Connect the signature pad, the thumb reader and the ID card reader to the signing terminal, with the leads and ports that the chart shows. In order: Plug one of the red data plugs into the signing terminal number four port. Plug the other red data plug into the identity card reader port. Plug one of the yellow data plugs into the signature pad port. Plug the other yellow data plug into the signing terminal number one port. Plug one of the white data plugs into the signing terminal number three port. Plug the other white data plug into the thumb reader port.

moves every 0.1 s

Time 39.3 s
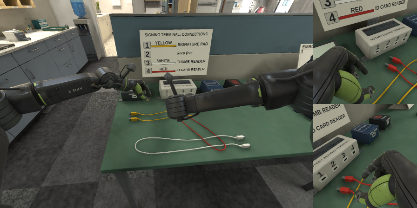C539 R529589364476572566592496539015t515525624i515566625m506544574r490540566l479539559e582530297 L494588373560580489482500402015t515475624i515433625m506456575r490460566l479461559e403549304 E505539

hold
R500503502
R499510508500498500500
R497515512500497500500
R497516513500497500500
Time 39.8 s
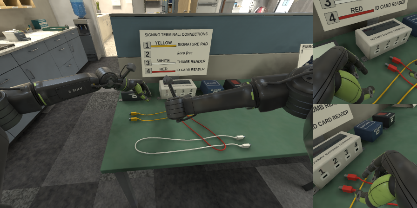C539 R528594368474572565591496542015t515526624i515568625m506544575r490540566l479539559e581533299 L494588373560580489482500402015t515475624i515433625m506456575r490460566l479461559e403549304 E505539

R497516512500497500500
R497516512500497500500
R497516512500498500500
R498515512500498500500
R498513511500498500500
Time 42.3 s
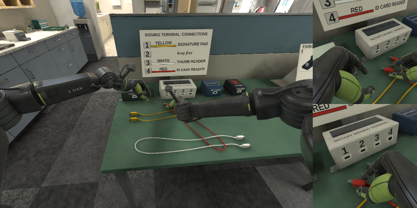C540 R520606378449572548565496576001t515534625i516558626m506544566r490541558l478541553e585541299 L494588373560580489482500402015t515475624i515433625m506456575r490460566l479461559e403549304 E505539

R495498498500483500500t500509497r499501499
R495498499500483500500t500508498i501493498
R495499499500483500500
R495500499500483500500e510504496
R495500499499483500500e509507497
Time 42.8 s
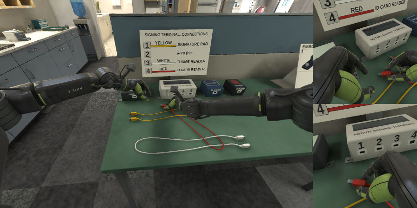C540 R517606377438572531540495592001t515535625i516558626m506544565r490542558l478541552e591542297 L494588373560580489482500402015t515475624i515433625m506456575r490460566l479461559e403549304 E505539

R496500499499485501500e506506498
R496500499500488501500t501509497i502492497e502505500
R498502499501493500500t501508498
R499503499i501493498
R500504499500499500500
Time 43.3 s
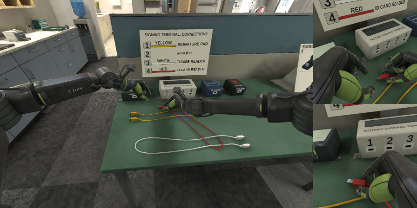C540 R514607376433572519523495597001t516535625i516559626m506544565r490542558l478541552e593545296 L494588373560580489482500402015t515475624i515433625m506456575r490460566l479461559e403549304 E505539

hold
Rt499509497i501490497e501505500
Rt500510497i502489496m500501499r500501499
R501501499t500511496i502488495m500501498l500500499
Rt500513496i502487495
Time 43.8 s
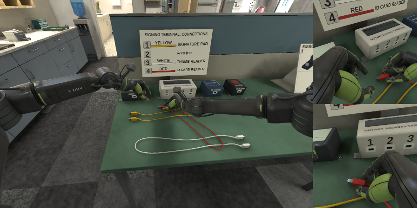C539 R514607376433572518522496597001t516535625i516558625m506545564r490542557l478541552e593545296 L494588373560580489482500402015t515475624i515433625m506456575r490460566l479461559e403549304 E505539

R501501499500501500500t500507498i501493498m500500499
R501502499t499500500i500500501m500499501r500499501l500500501
R500503499t500498500i500502500
Rt499496500i499504500
R500502499t498489500i499510499m500500502r500500502l500500501
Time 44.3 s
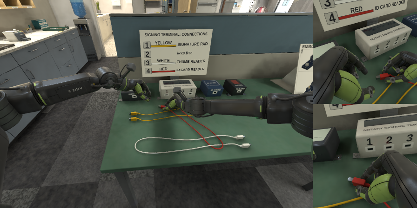C539 R515608377433571519523496597004t518534624i516561626m506544565r490542558l478541553e593546296 L494588373560580489482500402015t515475624i515433625m506456575r490460566l479461559e403549304 E505539

Rt497488500i499511499r500499504l501498503
R500499498t496487500i499510499m500499507r500499504l501499502e501503500
R501495498t495490500r500499505l501498503e502500499
R503489498t495493500i500499500m500500506r500500504l501498503e502493498
R505482498500501500500t498499500i500497501m500500502r500500502l501499503e502486497
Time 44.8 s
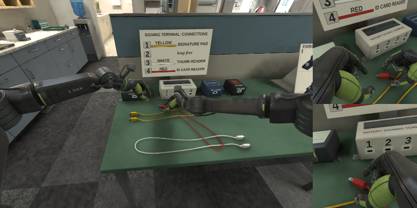C540 R515605376433572519523496597022t513520624i515571625m507543573r490540565l479538557e594545295 L494588373560580489482500402015t515475624i515433625m506456575r490460566l479461559e403549304 E505539

R505478498t501504500m500500502r500500502e502483496
R505477497t502505500i500498500e503483495
R505480498m500501501l500500501
R504485499t501502500i500499500
R502491498
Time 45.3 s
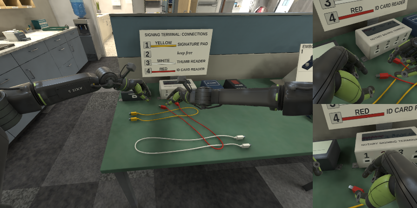C539 R518595376433572519524496597017t515525624i515569625m507544574r490540566l479538559e596537293 L494588373560580489482500402015t515475624i515433625m506456575r490460566l479461559e403549304 E505539

hold
hold
hold
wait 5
R502496497497501501500 L512515511501507500500
R506494496494502503500 L521529522501513500500
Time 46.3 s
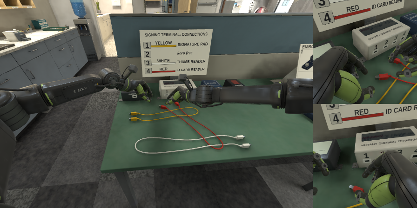C539 R518594375432571518524499597016t515525624i515569626m507544574r490540566l479538559e596535293 L498593377559580485475500403015t515475624i515433625m506456575r490460566l479461559e406551306 E505539

R510492496491504505500 L516523517500510500500
R513490494488505507500e502483493 L506507505
R513487492488505508500e507490492
R514487492488505508500e512499492
R514489492487506507500e514505493 L500499499
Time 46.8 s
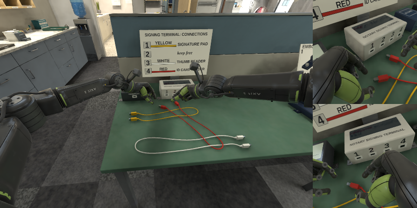C539 R525588372424564510532523592016t515525624i515569626m507544574r490540566l479538559e599528289 L500596379558580482469501405015t515475624i515433625m506456575r490460566l479461559e412556309 E505539

R512490492487505507500e513507494
R510492494489504507500
R507493495492503505500
R504495497
hold
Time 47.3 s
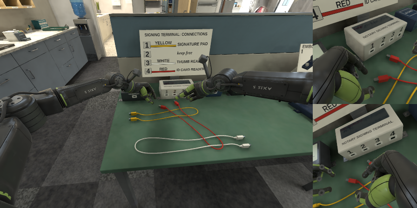C540 R529585370419559506535539585016t515525624i515569626m507544574r490540566l479538559e604531286 L500597379558580482469500405015t515475624i515433625m506456575r490460566l479461559e412556309 E505539

hold
hold
R499498497497501502500 L519505500500504500500
R498497495494503504500 L535511500499508500500
R499497495491504506500 L529515500499506500500
R498495494488505507500 L512515500500502500500
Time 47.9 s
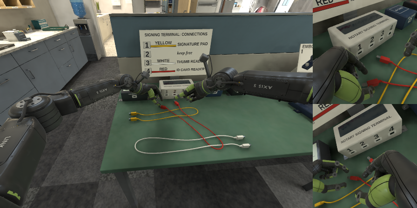C540 R528584368416555504535548580016t515525624i515569626m507544574r490540566l479538559e604532285 L510601379556579476462499408015t515475624i515433625m506456575r490460566l479461559e420560313 E505539

R497494492487506508500 L502513499501501500500
R496493492487506508500 L500511498t500494500i500504500
R497494493487506508500 L500509499
R497495493487505508500 L500508499i500504500
R498495493487505508500 Lt500496500i500504500
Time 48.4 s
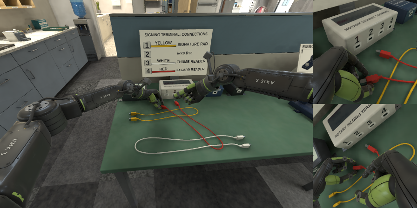C540 R526581365409542502534571561016t515525624i515569626m507544574r490540566l479538559e605533286 L511608379556579476461500408008t515469624i515436625m506457574r490460566l479461559e422564313 E505539

R498495493487506508500 Lt500496500i500504500
R497495493490505507500 Lt500496500i501504500
R498496495493503504500 Lt500495500i501504500
R499498497496501502500 Lt499495500i500505500
Lt500497499i500503499m500500499
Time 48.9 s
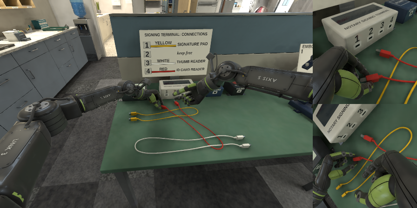C539 R525579362405532502530584546016t515525624i515569626m507544574r490540566l479538559e605534286 L511608379556579476461500408002t516465625i516440626m506457574r490460566l479461559e421564313 E505539

Lt500492497i501508497m500500497r500500498l500500498
L500498499t501488495i502511495r500500497
L500492499t500493498i501506498m500500497l500500497
L500484499t501495498i501504498m500500497r500500497
L499476496503500499500m500500497r500500497l500500498
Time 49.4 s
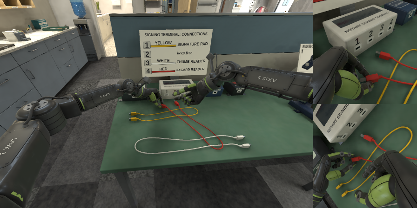C540 R525579362405532502530584546016t515525624i515569626m507544574r490540566l479538559e605535286 L511605379556579476461500408001t515465624i516441625m506456571r490460563l479460556e421562313 E505539

L499472492506501498500m500500497r500500497l500500498e486486495
Re498497501 L498473487510502495500t500495499i500505499m500500497r500500497l500499498e479489493
L497476483514502493500
L496477481517502492500m500500497r499499499l500499498
L497480480517503492500t501494498i501506498r499499499
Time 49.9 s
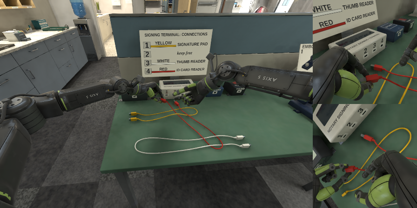C539 R525579362405532502530584546016t515525624i515569626m507544574r490540566l479538559e605534286 L510592373563577492460524411002t515465624i516441625m506456566r490460559l478459554e409557308 E505539

L498478480517503492500i501505498
L498479480516503493500t501493498i501506498r500499499
L498483482513503494500t501494499i501505499m500499499r500499499
L499489487510502495500
L500494493
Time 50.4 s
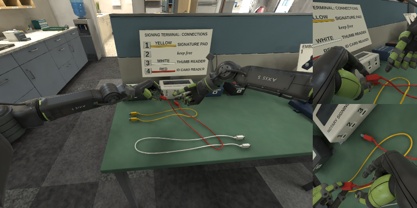C539 R525579362405532502530584546016t515525624i515569626m507544574r490540566l479538559e605534286 L509582365572568509461551424002t515465624i516441625m506455564r490458558l478459553e400560302 E505539

Lm500500501r500499500
hold
hold
hold
hold
L501499498
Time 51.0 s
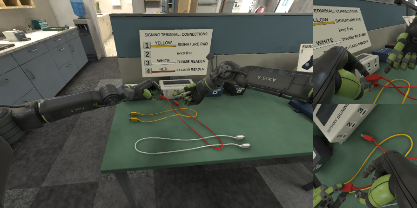C539 R525579362405532502530584546016t515525624i515569626m507544574r490540566l479538559e605534286 L509581365573568509461552424002t515465624i516441625m506455565r490458558l478459553e400560301 E505539

hold
hold
hold
hold
hold
hold
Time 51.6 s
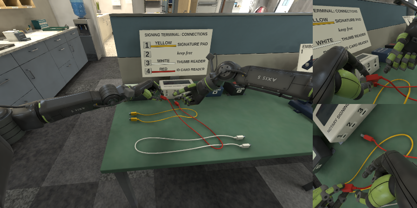C539 R525579362405532502530584546016t515525624i515569626m507544574r490540566l479538559e605534286 L509582364573568509461552424002t515465624i516441625m506455565r490458558l478459553e400561301 E505539

hold
R499499499
R492501499503500502500
R485504500505500504500
R482505500505500505500
R482504499505500505500
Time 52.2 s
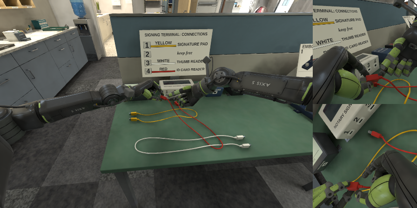C539 R519581363404527504525582551016t515525624i515569626m507544574r490540566l479538559e604536287 L509582364573568509461552424002t515465624i516441625m506455565r490458558l478459553e400561301 E505539

R485503499504500503500
R488503499t500504500i500494500
R490502499500500501500
R492501499500500501500i501494500
R495500499t500503500i501494500
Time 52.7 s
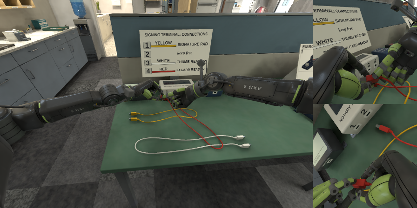C539 R513582363403524504523581554009t515529624i516562626m507544574r490540566l479538559e602537289 L509582364573568509461552424002t515465624i516441625m506455565r490458558l478459553e400561301 E505539

Rt500503500i501494500
Rt500503500i501494500
Rt500501500i500499499
Rt500504499i500494498
Rt500509497i501489496m500500497r500500497l500501498
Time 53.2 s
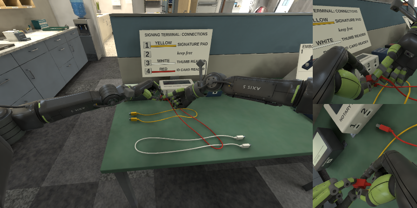C539 R513582363403524504523581553006t515530624i516559626m507544574r490540566l479539559e602537289 L509581364573568509461552424002t515465624i516441625m506455565r490458558l478459553e400561301 E505539

Rt501512496i502486495l501500497
Rm500500497r500500497l501501497
Rt501512497m500500497r500500497l501501497
Rm500500497r500500497
Rm500500497r500500497l500500498
Rm500500497r500500497l500500498
hold
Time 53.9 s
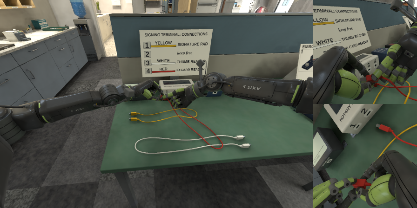C539 R513582363403524504523581553005t515531624i516558625m507544567r490540559l479540553e602537289 L509581364573568509461552424002t516465624i516441625m506455565r490458558l478459553e400561301 E505539

Rm500500497r500501497l500501498
Lt501496499i500504499
Rm500500497 Lt500499500i500501500
Lt500501500i500499500
Rm500501498r500501499l500501499 Lt500503500i500497500
Lt500505500i500495500
Lt500509500i499491500m500501503r500502503l500501502
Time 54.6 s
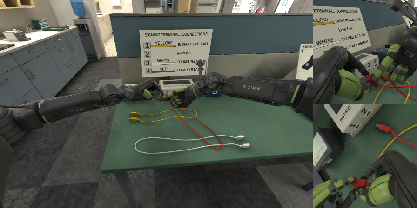C539 R513582363403524504523581554005t515531624i516558625m507545563r490542556l478542551e602537289 L509582364573568509461552424007t516468625i516437626m506455565r490458558l478459553e400561301 E505539

Rr499501499 Li499494500m500501505r500501505l501502503
Lm500499504l501501505
Lt500501500m500499504r500500503
Lm500500502r500500502l500500503
Lm500500502r500500502
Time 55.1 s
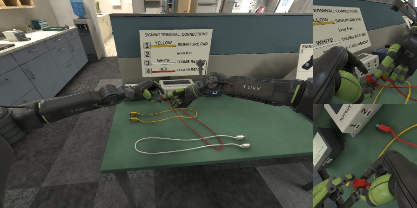C539 R513582363403524504523581554005t515531624i516558625m507545562r490543556l478542550e602537289 L509582364573568509461552424016t515475625i515431626m507455571r490459564l479461558e400561301 E505539

Lm500500502r500500502
L499498498l500500501
L491490497r500501501
R501499499 L482481496m500501501
R504499500502503497500 L476476496
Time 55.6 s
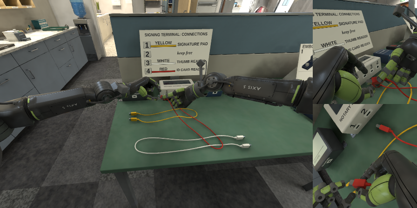C540 R513582363403525505523581554005t515531624i516558625m507545562r490543556l478542550e602537289 L503576364573568509461552424016t515475625i515431626m507456574r490460566l478461559e397556299 E505539

R508500501503506494500 L476476495
R512500502505509492500 L485484496
R517502503506511490500
R519502503506512488500
R519501503506513488500e476459493
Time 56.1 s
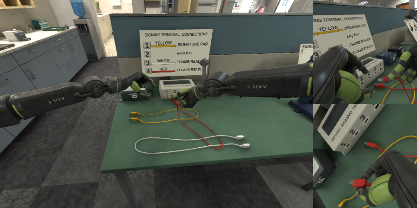C539 R522585366412540526547569554005t515531624i516558625m507545562r490543556l478542550e597521286 L498572363573568509461552424016t515475625i515431626m507456574r490460566l478461560e392553295 E505539

R518501503507513488500e475466494
R518502503507513488500e479477496 Le500497500
R518502503507513489500e488489499
R519502503507513489500e497501502
R518502504507513489500e501507505
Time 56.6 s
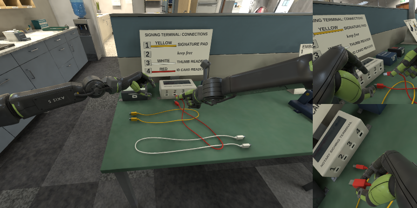C539 R532587368432553550573550547005t515531624i516558625m507545562r490543556l478542550e590511284 L498571363573568509461552424016t515475625i515431626m507456574r490460566l478461560e392552296 E505539

R518502504506513489500e500510507
R517502503506513489500e499511508
R517503503507513488500e497513510
R517503503507513488500e494513511
R517504503507513489500e493514512
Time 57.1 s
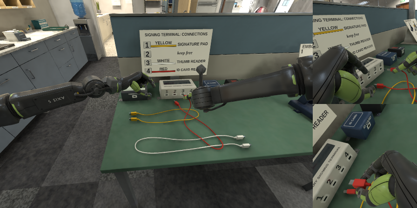C539 R543589371459558570591527531005t515531624i516558625m507545562r490543556l478542550e589517289 L498571363573568509461552424016t515475625i515431626m507456574r490460566l478461560e392552296 E505539

R517504504507513489500e492516513
R517503504507513489500e491518513
R517504504506513489500e491519513
R516505504506512489500e490520513
R514506506506511490500e488518512
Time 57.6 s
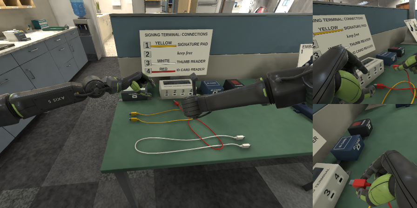C539 R553592375489555583599504511005t515531624i516558625m507545562r490543556l478542550e585526295 L498572363573568509461552424016t515475625i515431626m507456574r490460566l478461560e392552295 E505539

R511507509505509492500e489520511
R507510514502506495500e492523510
R503513517500503497500e492522509
R501511515
R499507511
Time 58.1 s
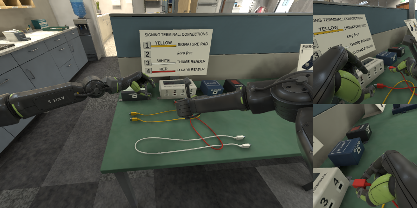C540 R556598383499553585600497503005t515531624i516558625m507545562r490543556l478542550e580537300 L498572363573568509461552424016t515475625i515431626m507456574r490460566l478461560e392552295 E505539

R499503505
hold
R501499499 L501498498
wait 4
R502499499
hold
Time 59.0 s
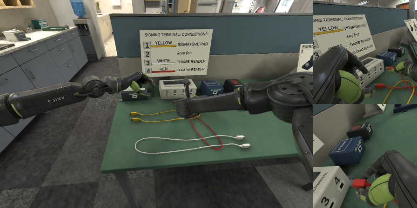C539 R556599384499553585600497503005t515531624i516558625m507545562r490543556l478542550e579538301 L498571363573568509461552424016t515475625i515431626m507456574r490460566l478461560e392552295 E505539

hold
hold
R500502504500499500500
R500506508499499501500e500511502
R500507510499499501500e502515502
R501506510500499501500t501513496i502488496r500501500e501514502
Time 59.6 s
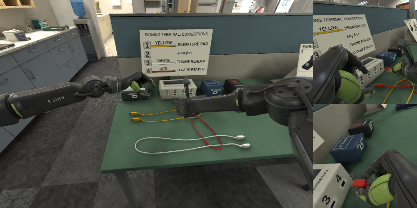C540 R555601387498554584600497505005t515531624i516558625m507545562r490543556l478542550e579542302 L498571363573568509461552424016t515475625i515431626m507456574r490460566l478461560e392551295 E505539

R501504508500499501500
R500501506
R500498504
hold
hold
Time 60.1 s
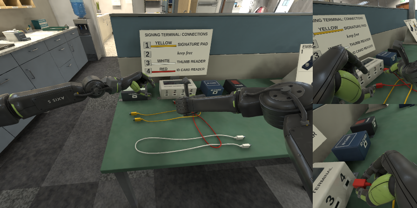C540 R555602391496554584600498505005t515531624i516558625m507545562r490543556l478542550e578544302 L498571363573568509461552424016t515475625i515431626m507456574r490460566l478461560e392552295 E505539

hold
R501500501501500501500
R501500503
R500500503501500502500
R500499503
R501499502501501501500
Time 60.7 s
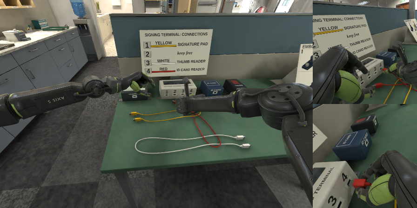C540 R555603393495553585600500505005t515531624i516558625m507545562r490543556l478542550e578545302 L498571363573568509461552424016t515475625i515431626m507456574r490460566l478461560e392552295 E505539

R500499502500501501500
R500499502500501501500
R500498503500501501500
R500498503500501502500
R500498503500501502500
